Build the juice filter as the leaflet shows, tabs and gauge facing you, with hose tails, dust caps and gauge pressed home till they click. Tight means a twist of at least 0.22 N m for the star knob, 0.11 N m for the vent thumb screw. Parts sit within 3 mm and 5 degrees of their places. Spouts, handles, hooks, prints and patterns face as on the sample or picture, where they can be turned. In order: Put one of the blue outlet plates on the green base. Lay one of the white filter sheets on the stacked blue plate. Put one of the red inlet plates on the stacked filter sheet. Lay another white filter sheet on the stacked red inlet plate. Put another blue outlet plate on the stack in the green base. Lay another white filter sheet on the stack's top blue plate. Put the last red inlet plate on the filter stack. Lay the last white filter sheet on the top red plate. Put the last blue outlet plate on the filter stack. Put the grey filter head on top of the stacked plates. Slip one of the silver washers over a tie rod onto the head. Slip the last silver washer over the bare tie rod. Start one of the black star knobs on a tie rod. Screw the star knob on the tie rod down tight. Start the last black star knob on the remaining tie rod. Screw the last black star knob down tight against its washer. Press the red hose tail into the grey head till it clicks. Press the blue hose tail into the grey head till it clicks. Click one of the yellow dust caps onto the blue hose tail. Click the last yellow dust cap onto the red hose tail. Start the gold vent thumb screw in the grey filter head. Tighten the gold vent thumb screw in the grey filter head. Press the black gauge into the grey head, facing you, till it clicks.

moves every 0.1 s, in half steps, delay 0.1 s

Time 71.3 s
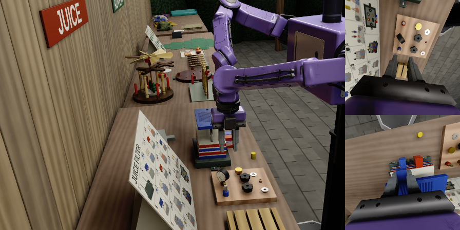C523 R544636557500600501501501400025e558547631 L535633481499600500600501501029e603560435

hold
R500504500498502500500
R500512500
R500522500
R500528500
R498532500
R500532500
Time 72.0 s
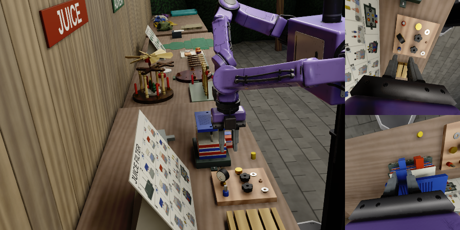C523 R543639557500600500500500400025e558548631 L535633481499600500600501501029e603560435

R500526500
R502518500
R502510500
hold
hold
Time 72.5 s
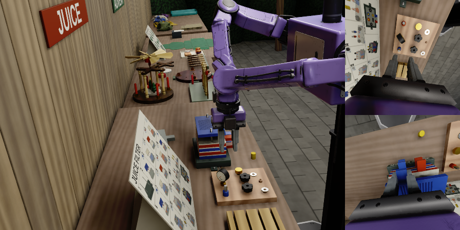C523 R544645556500600500500500400025e557550630 L535633481499600500600501501029e603560435

hold
R500514500e496514502
R500530500
R500538500
R500534500
R500522500
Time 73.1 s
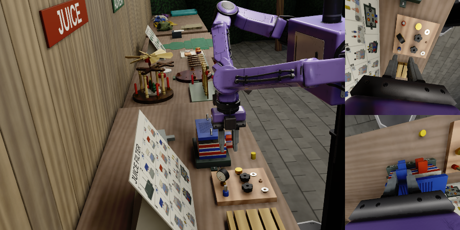C523 R544648557500600500500500400025e556553629 L535633481499600500600501501029e603560435

hold
hold
hold
R500500500498500500513
hold
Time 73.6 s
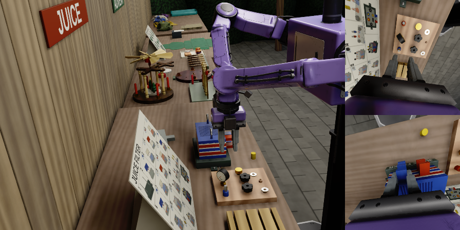C523 R543651557500600500500500400025e555554628 L535633481499600500600501501029e603560435

hold
hold
R502496500 L502502500500502498500
R504478500 L508510506500508498500
R500454504 L517522513500516500503
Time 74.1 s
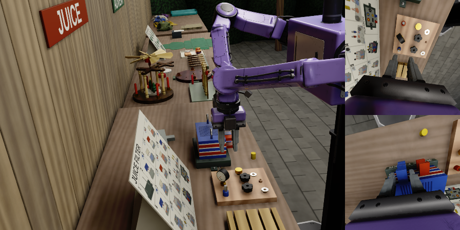C523 R544651557500600499500499400038e555554629 L535633481499600500600501501029e603560435

R475434517500498500500e515474529 L531538526500528500500
R444424531500498500503e516480541 L540550534500538500500
R414428548500496500500e516490547 L548560540500544500500
R391436557500494500500e512500543 L550564544500548500500
R379454564502494500500e506512534 L552568545500550500500
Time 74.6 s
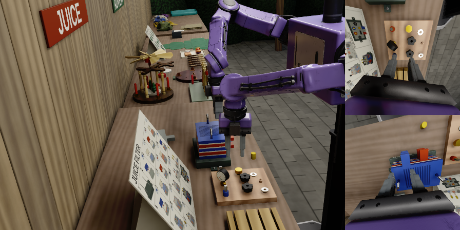C523 R537639560500600499501499400041e558550635 L541640486500600500598500482032e603562435

R373470566502494500503e499524524 L554568545500550498500
R373494568502494500500 L554568545500550498500
R375516566500494500500 L554568545500550498503
R383548562500494500500 L552566543500548500500
R395578557500494502504 L548564540500546500500
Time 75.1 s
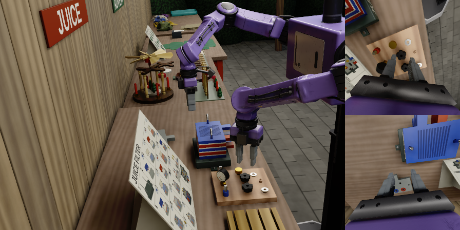C523 R509635575500600499506499400044e558555639 L553656496500600499584500446035e600566436

R410604548500494502500e477576477 L539562532502536500500
R422618540500494502500e477586471 L525556521502524500500
R432624535500494502500e478592463 L514538511
R440622531e484588457 L506520504e496510502
R455608524502496502500e490576459 Le500506498
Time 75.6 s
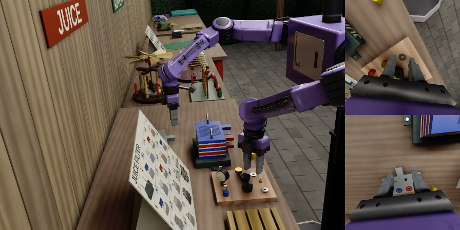C523 R492656584501600499510499401048e553570634 L559667501500600500571500430035e596571438

R469586515
R486556505
R494530502
hold
hold
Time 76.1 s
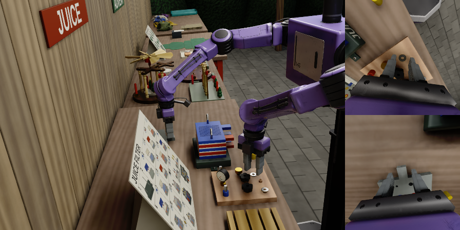C523 R486669587500600500512500401048e552581628 L559667501500600500571500430035e596571438

hold
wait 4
R500510500 L500508500
R500520500 L500514500
R500528500 L500520500
R500530498 L500520500
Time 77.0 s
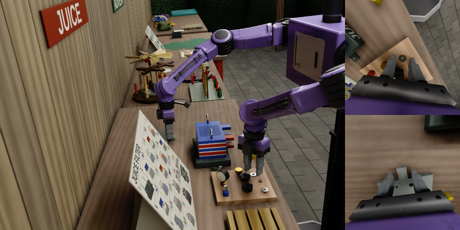C523 R486670587500600500512500401048e552582627 L559668501500600500571500430035e596572438

L500514500
R502512500 L500508500
hold
R500500502500498502460 L500500500498500500465
R500500500500498502460 L500500500
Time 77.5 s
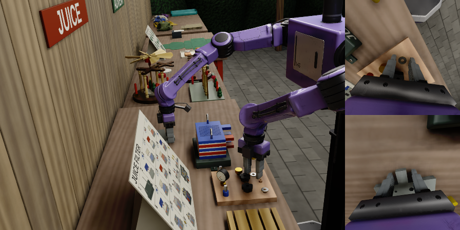C523 R487675587500600500512500401048e552584626 L559671501500600500571500430035e595573439

R498500500500500500463
hold
R500500500
hold
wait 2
R500478500
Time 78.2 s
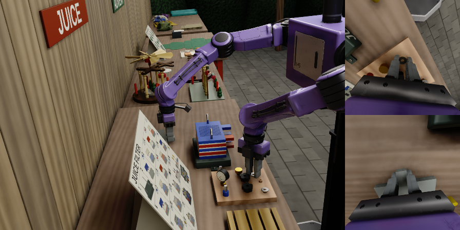C523 R486675587500600500512500401026e552584626 L559671501500600499571499430020e595573439

R506454496
R523426483e502446534
R545406470500502502500e504430542
R564396457500504502500e508424544
R575390450
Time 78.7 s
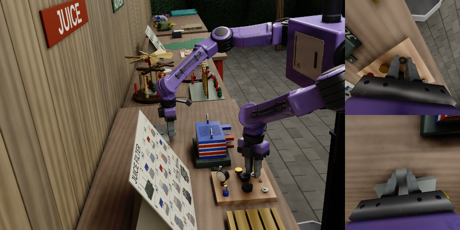C523 R489666585500600500512500401026e552578630 L559671501500600499571499430020e595573439

R581390446500506500500
R583390446
R587396442500506500500
R593402440498506500500e518432507
R601418435500506500500e518438501
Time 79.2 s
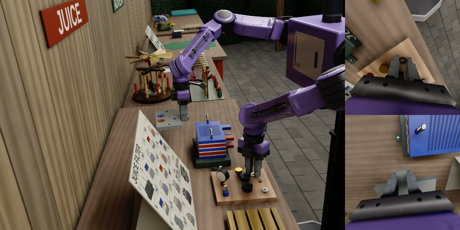C523 R505644574500600500508500400026e555561636 L559671501500600499571499430020e595573439

R608434429500506500500
R614454425500504500500
R618470422500504500500e510456466
R616484423500504500500e506464460
R610494429500506500500e504472456
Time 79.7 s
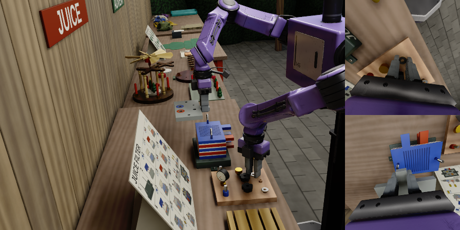C523 R526632560500600500504500400026e558549633 L559671501500600499571499430020e595573439

R587506444e500482458
R562516461e498492466
R533522478
R514522491
R504514496
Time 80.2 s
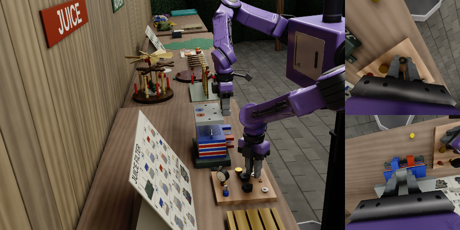C523 R543633550500600500501500400026e558546625 L559671501500600499571499430020e595573439

hold
hold
hold
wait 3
R500504502
R500512502500500504500
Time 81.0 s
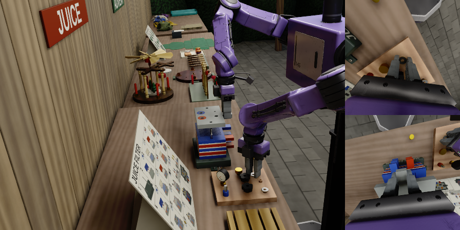C523 R544635549500600500501500400026e557547624 L559671501500600499571499430020e595573439

R500524502
R500532500
R500536500
R498534500
R500528500
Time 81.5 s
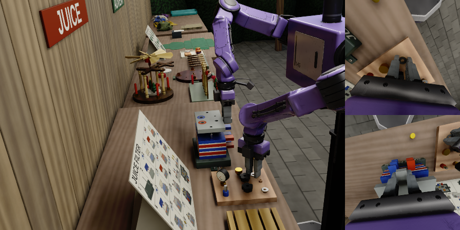C523 R544641549499600500501500400026e557548623 L559671501500600499571499430020e595573439

R502520500
Re496512504
hold
hold
hold
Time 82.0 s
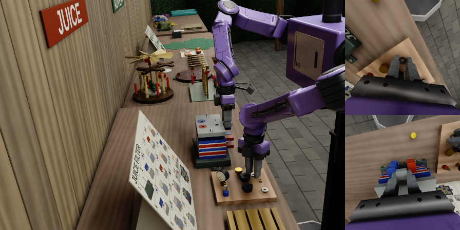C523 R544645549499600500501500400026e555551623 L559671501500600499571499430020e595573439

hold
R500506500
R500514500
R500518500
R500518500
hold
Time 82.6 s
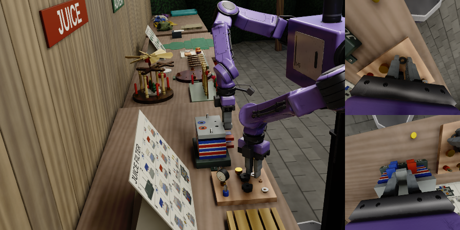C523 R544647549499600500501500400026e555552622 L559671501500600499571499430020e595573439

hold
R500500500
hold
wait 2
R500500500500500500512
hold
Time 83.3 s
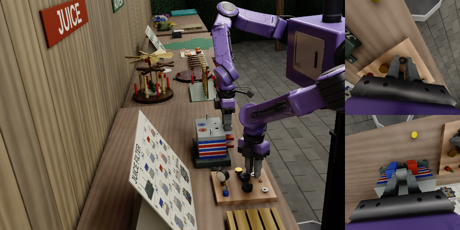C523 R544648549499600500501500400026e555553622 L559671501500600499571499430020e595573439

hold
hold
R500496500 L500496500
R504480500 L500478500
R504460506 L496454504
R500450534 L483426517
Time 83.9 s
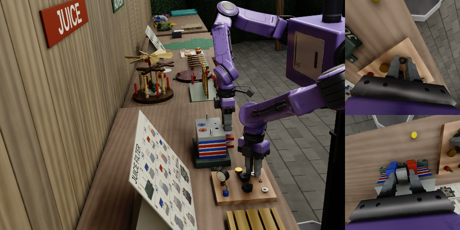C523 R544648549499600500501500400038e555552622 L559670501500600499571499430020e595572439

R495450568e522474575 L468406533
R487462601e527486603 L456392548
R482474621e534496618 L445386557
R480482633e542502622 L439386561
R479484635e552508623 L435390563
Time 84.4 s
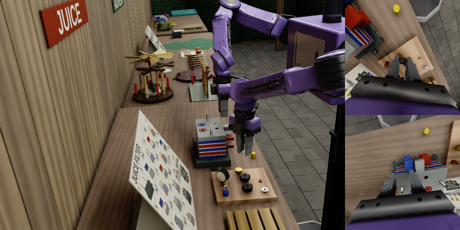C523 R542638565499600499501499400038e559548637 L551650509500600499571499430020e593564442

R479486635e560514621 L429406571
R481486635e567520615 L420428580
R479486637e573526610 L412456588
R479486637e577534602 L412480588
R478488633 L428502573
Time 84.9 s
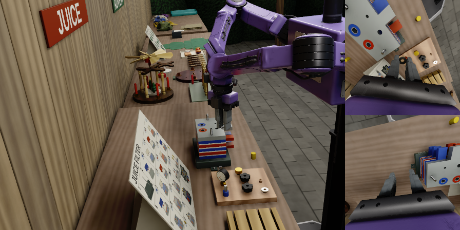C523 R538635592499600499501499400038e572551661 L535634524501600499571499430020e583557456

R482488625 L450516550
R485490603 L475524527502500502500
R490492582 L490524510
R494494550
L498510498
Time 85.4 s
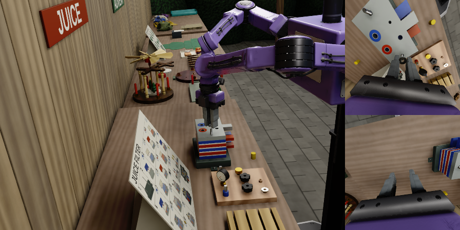C523 R534633613499600499501499400038e586558677 L527636533500600499571499430020e576560468

R498500510
hold
R500500502
hold
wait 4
L500506500
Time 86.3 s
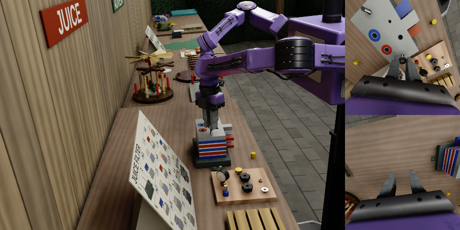C523 R534633617499600500501500400038e588559678 L527637532500600500571500430020e576560468

L500512500
L502520500
L500526500
L500528500
L500528500
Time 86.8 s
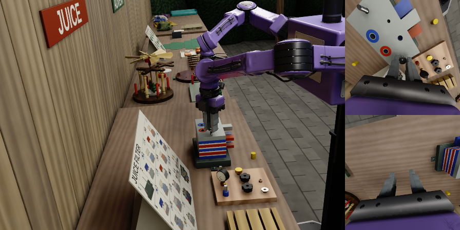C523 R534633617499600500501500400038e588559678 L527641532500600500571500430020e575562468

L500524500
L500520500
hold
hold
hold
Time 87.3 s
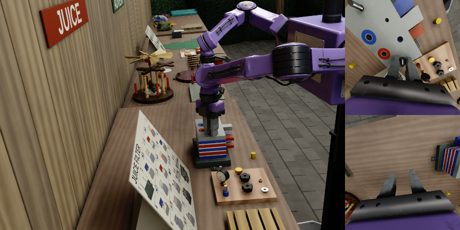C523 R534633617499600500501500400038e588559678 L527645532500600500571500430020e575564469

L502502498500500500510
L502502498500500500509
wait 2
L500498500
L500478500
L502458496
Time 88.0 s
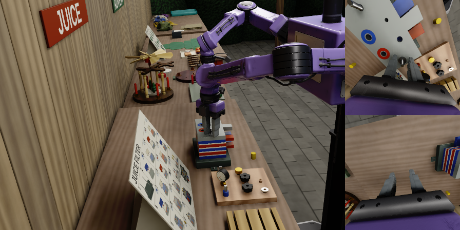C523 R534633617499600500501500400038e588559678 L527645532500600500571500430029e575564468

L517454475
L535468448
L552498416
L565524393
R506494490500500500500 L586542360496496496495
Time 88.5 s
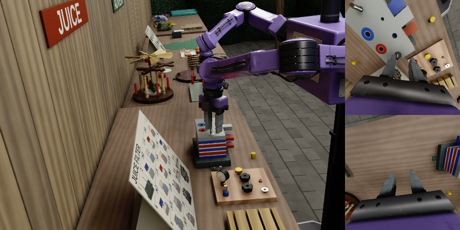C523 R533634619500600499501499400038e589559678 L529639529498600502570503428037e578560462

R515488477502500502500 L515496481502500502500 B500500500
hold
R511490474 L515496479502502500510
hold
L506494492496498498488
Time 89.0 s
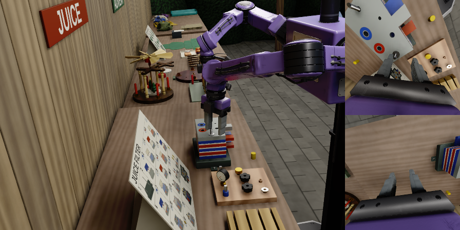C523 R534633616499600500501500400038e588558677 L530640528495600505569507428049e580561458

hold
L510494490
L510496488498500498500
L508496490
hold
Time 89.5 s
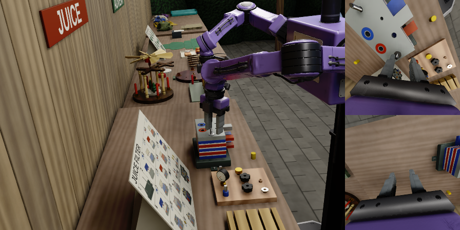C523 R533633618499600499501499400038e589559679 L529639529496600504569506428040e579561460

L506498494
hold
L504500496
hold
L502500498
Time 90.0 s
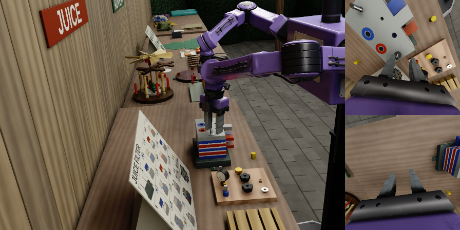C523 R534633617499600499501499400038e589559679 L529639529496600504569505428038e579561461

L500498500
L498496504
L498484504496498496500
L498468504494494492500
L506466490492494492500
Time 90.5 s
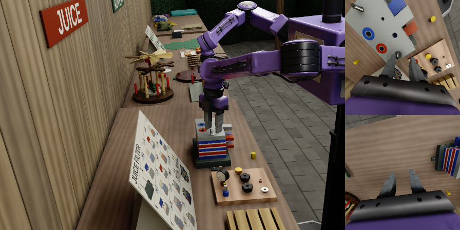C523 R534633617499600500501500400038e589559679 L529638529497600502570503428037e578561462

L517474475
L532492449
L547510426
L556534412
L558556408
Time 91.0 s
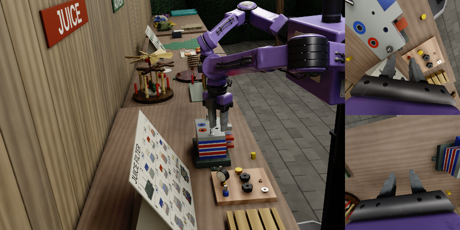C523 R534633618499600499500499400038e589559679 L533635523500600499571499430037e581557458

L558570410
L560574410
L562572407
L564566403500500500497
L566558399
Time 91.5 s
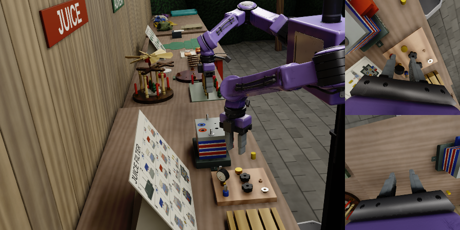C523 R534633617499600499500499400038e589559679 L546649502500600500571499430037e592562443

L568552397
L566546399
L564544403
L551544422
L536546445
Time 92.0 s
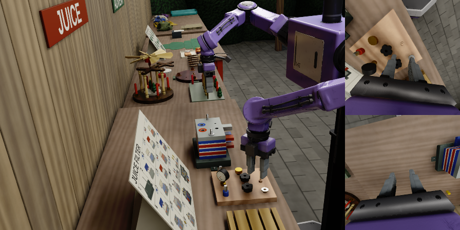C523 R534633617499600499500500400038e589559679 L559660482500600500571500430034e611567430

L521538469
hold
hold
hold
hold
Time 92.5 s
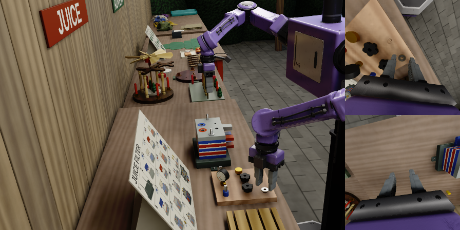C523 R534633617499600500500500400038e589559679 L563665476500600500571500430034e617570427

hold
hold
hold
L498508500
L498514500
L498520500e492510502
